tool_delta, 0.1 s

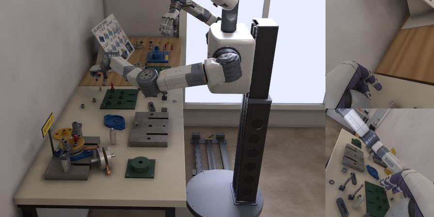R 40 562 1877, -11 95 -28, -36 -30 -88, 96, tips 15 -12 123, 21 106 124, 4 106 125, -13 107 122, -28 104 102. L -350 779 1730, -14 98 14, 71 20 -68, 27, tips 15 -18 124, 15 -76 125, 7 -43 74, -10 -40 66, -22 -39 60. Camera 842, -1 48 88, 100 1 0

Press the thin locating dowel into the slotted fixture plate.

R500501500t500500500 L500496505501498498501t500500500m500500499r500500500l500500500
